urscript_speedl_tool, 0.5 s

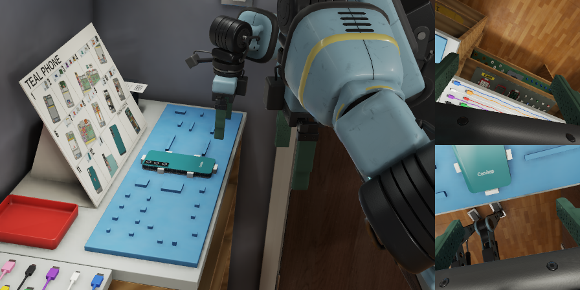R 56 619 1340, 0 100 -1, 15 1 99, 110. L 129 409 784, 0 100 0, 10 0 -99, 110. Base. Camera 744, 3 45 89, 100 -7 0

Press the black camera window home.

speedl(in_tool([-0.031, 0.012, -0.015, 0.00, 0.00, 0.00]), a=5) # right
rq_move(0) # right
speedl(in_tool([0.000, 0.000, 0.000, 0.00, 0.00, 0.00]), a=5) # left
rq_move(0) # left
set_base([0.000, 0.000, 0.000])
